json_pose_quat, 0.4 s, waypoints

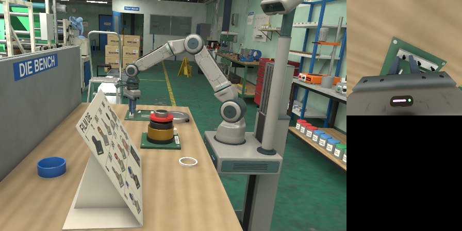R 574 -189 43, 0 0 -100, 48 -88 0, 26. Base. Camera 499 1352 471, -10 -96 -28, -99 8 6
{"arm": {"position": [0.574, -0.189, 0.043], "rotation": [0.000, 0.969, 0.248, -0.002], "gripper": 0.026}, "base": [0.000, 0.000, 0.000]}

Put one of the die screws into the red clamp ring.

{"arm": {"position": [0.573, -0.189, 0.043], "gripper": 0.000}}
